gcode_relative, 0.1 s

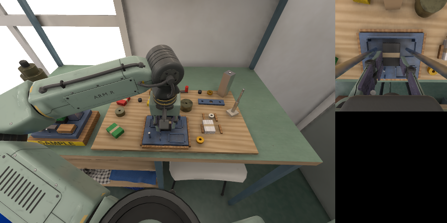R 529 -110 61, 15 -5 -99, -33 -95 0, 39. Base. Head -17 47. Camera 232 -24 455, 65 -20 -73, -30 -95 0

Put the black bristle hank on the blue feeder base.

G91 G1 X0.2 Y-0.5 Z-0.8 A0.0 B0.0 C0.0 S35.9
